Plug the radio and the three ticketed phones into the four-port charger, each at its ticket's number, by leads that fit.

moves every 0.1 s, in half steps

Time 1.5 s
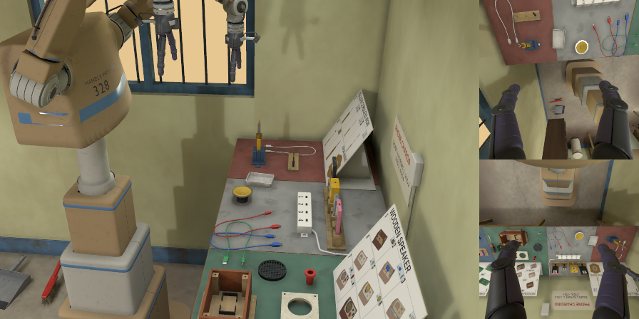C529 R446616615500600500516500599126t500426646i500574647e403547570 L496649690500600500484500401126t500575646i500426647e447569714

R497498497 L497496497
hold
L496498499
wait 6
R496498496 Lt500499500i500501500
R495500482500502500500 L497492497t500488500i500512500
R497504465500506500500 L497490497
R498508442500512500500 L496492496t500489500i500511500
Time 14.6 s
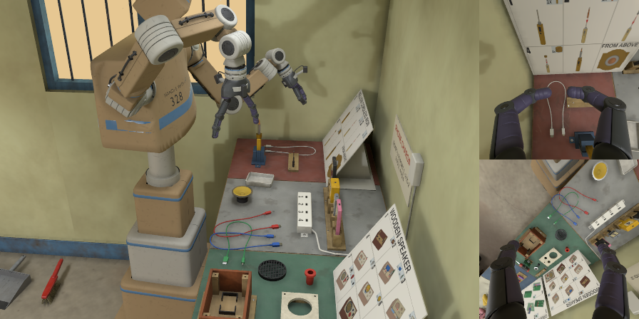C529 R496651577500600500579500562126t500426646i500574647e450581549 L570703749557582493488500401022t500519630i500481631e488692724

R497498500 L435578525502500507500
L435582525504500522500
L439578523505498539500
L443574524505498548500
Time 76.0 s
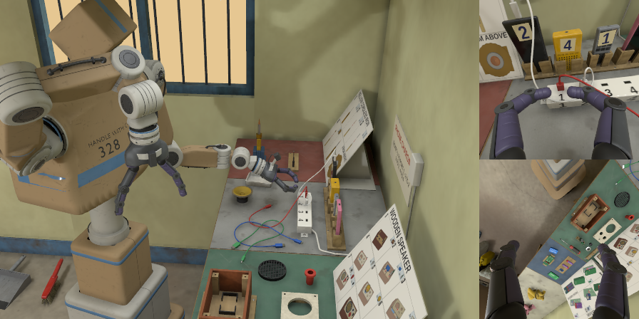C529 R450651482500600500588500548126t500426646i500574647e399581462 L551742646589544490483511402022t500520630i500481631e435705638

L477450501547528505500
L485458492547530505500
L490466481547530505500
L494474471547532505500
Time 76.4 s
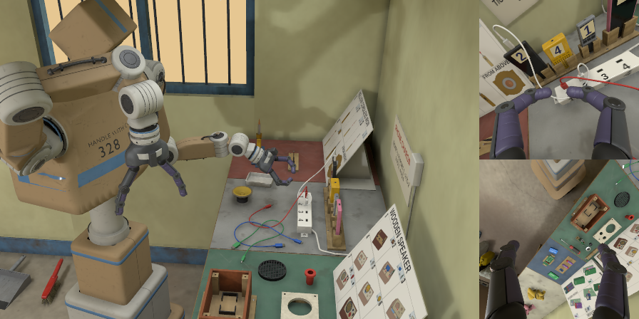C529 R450651482500600500588500548126t500426646i500574647e399581462 L548734645585551488465539415021t500519630i500482631e432705645

L494484465544532505500
L495492463544534505500
L497496465544534505500
L497496468541534505500
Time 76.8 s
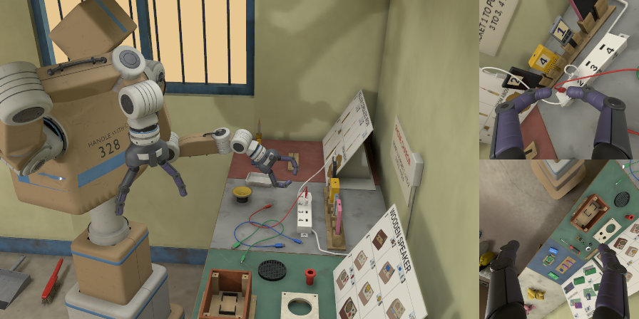C529 R450651482500600500588500548126t500426646i500574647e399581462 L547732637579559487444563447021t500519630i500482631e434704650

L498496466541536505500
L498498466541538505500
L498500466540538504500
L498500469540540504500
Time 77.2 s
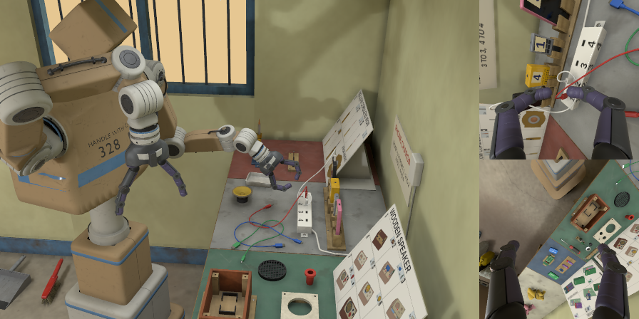C529 R450651482500600500588500548126t500426646i500574647e399581462 L547732630573566485432572486021t500519630i500482631e440701656

L497500470536538502500
L498498482521524503500
hold
hold
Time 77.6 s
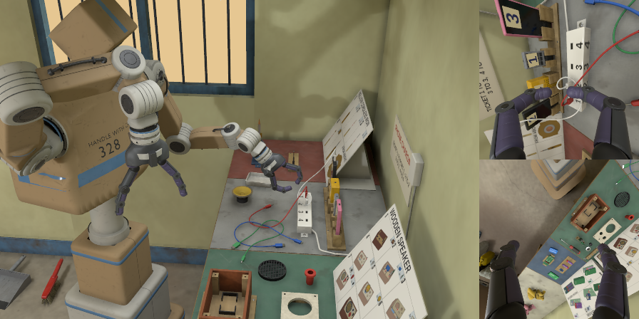C529 R450651482500600500588500548126t500426646i500574647e399581462 L547733626569571484430571511021t500519630i500482631e445700658

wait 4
L499496499
hold
hold
hold
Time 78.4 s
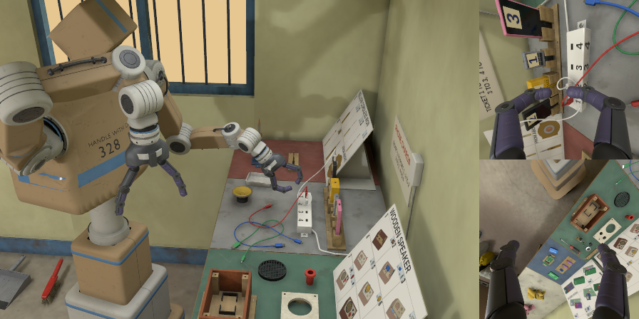C529 R450651482500600500588500548126t500426646i500574647e399581462 L547733625569571484430571510021t500519630i500482631e445700658

L498498487516518501500
L497500473531534501500
L498502469536542502500
L498502469536544502500
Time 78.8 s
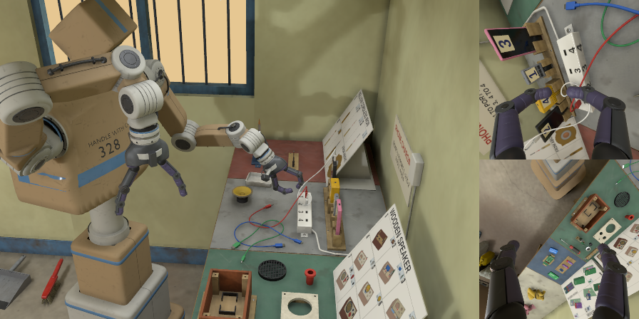C529 R450651482500600500588500548126t500426646i500574647e399581462 L547734620564575483436564541021t500519630i500482631e450697659

L498502469534544504500
L498502469534544504500
L500502467531546504500
L498502469530546503500
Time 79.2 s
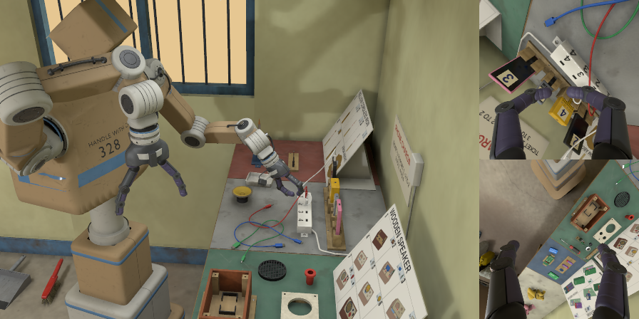C529 R450651482500600500588500548126t500426646i500574647e399581462 L547735613557581482454549574021t500519630i500482631e459693658

L497504468530548503500
L497504468527548503500
L498504466527548503500
L498506466527548503500
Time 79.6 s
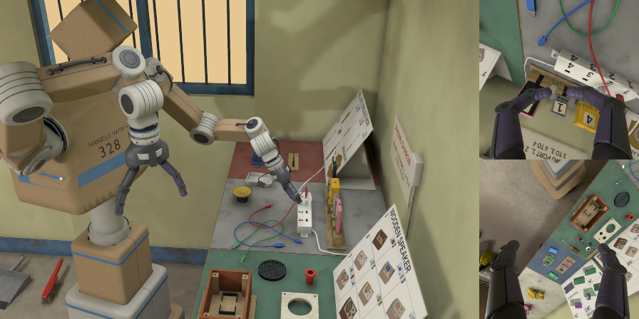C529 R450651482500600500588500548126t500426646i500574647e399581462 L547737606549585481484530594021t500519630i500482631e467689655

L500508465524550503500
L498510463524550503500
L498512463523550502500
L498516460523550502500
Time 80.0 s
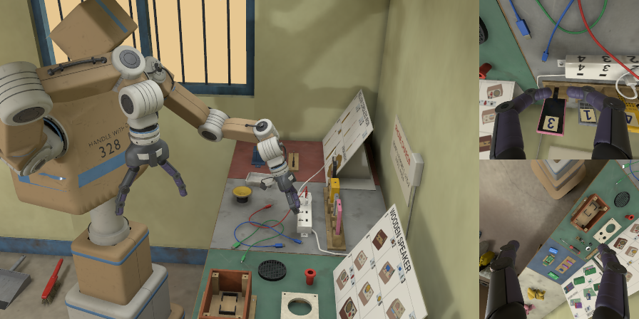C529 R450651482500600500588500548126t500426646i500574647e399581462 L547740598540590480520513597021t500519630i500482631e476683650

L498520460520550502500
L498526460518550500500
L497534462516542501500
L498538469510530501500
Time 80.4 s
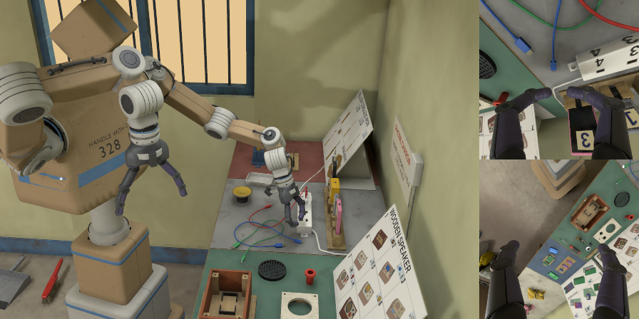C529 R450651482500600500588500548126t500426646i500574647e399581462 L547748590532593480551501586021t500519630i500482631e481678642

L497536479506516500500
L497532489
L497522497
L497510500
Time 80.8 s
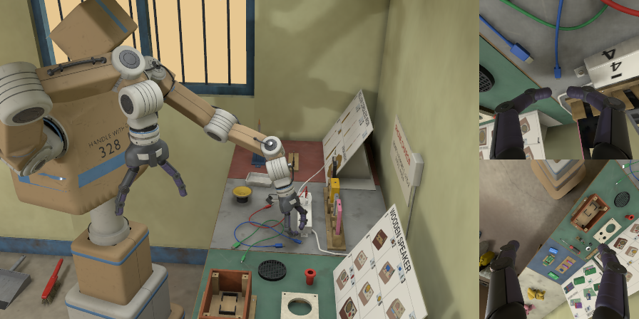C529 R450651482500600500588500548126t500426646i500574647e399581462 L548754587531593480555500584021t500519630i500482631e482678637

hold
L496500502
hold
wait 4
L496496502
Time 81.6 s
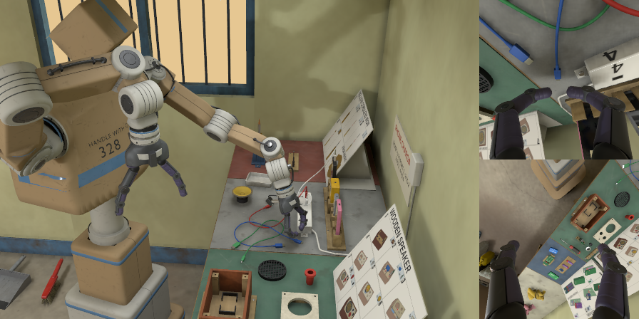C529 R450651482500600500588500548126t500426646i500574647e399581462 L547755587531593480554500584021t500519630i500482631e482678637

hold
L496496502
hold
hold
L496502502500490500500
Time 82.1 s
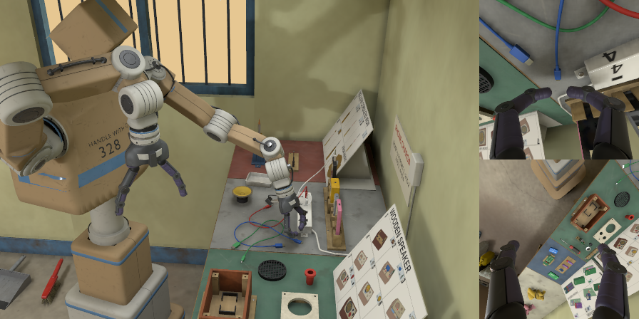C529 R450651482500600500588500548126t500426646i500574647e399581462 L547755588531593480554500584021t500519630i500482631e482678637

L494508500500478500500
L494510500499472499500
L494510500499470499500
L494512500500470500500
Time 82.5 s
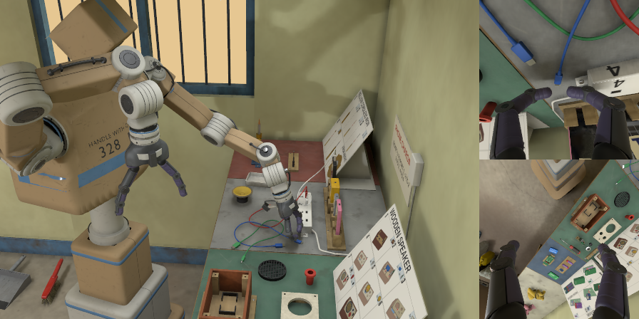C529 R450651482500600500588500548126t500426646i500574647e399581462 L547758588535593487535500594021t500519630i500482631e479681636

L496512499500472500500
L494512500500472500500
L493512499500474500500
L496516502500482500500
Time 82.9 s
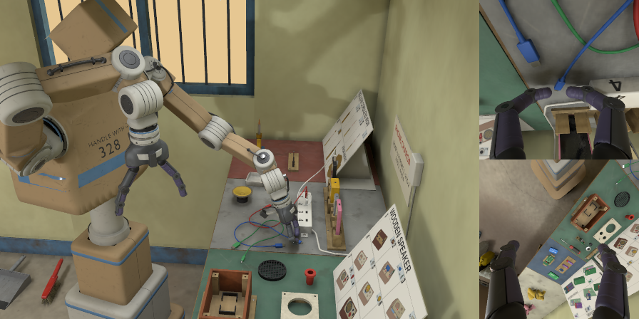C529 R450651482500600500588500548126t500426646i500574647e399581462 L546761587536593494516500599020t500518630i500482631e478682632

L497518503
L499512504
L497508503
L496502496499504499500
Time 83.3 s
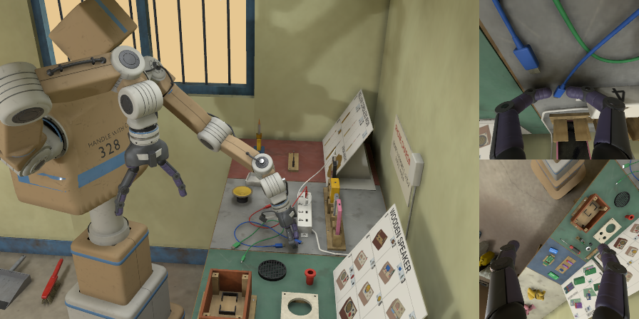C529 R450651482500600500588500548126t500426646i500574647e399581462 L546764587537593495515500599020t500518630i500482631e477682629

L492498490499512499500t500501500
L488498486500532500500
L485498487500550500500
L488498492500552500500
